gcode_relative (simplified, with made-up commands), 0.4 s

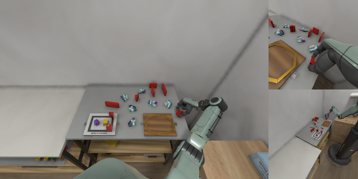R 628 279 59, -35 12 -93, 33 94 0, 15, tips 20 30 148, 21 77 150, 8 51 85, -14 49 76. Base. Head 56 45. Camera 76 68 778, 40 59 -71, 83 -56 0

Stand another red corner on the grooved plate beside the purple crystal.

G91 G1 X-46.0 Y20.0 Z56.1 A0.1 B-0.9 C-1.1 S0.0
M100 (middle) 0.1 -0.2 -3.8
M100 (ring) 0.0 1.0 -2.8
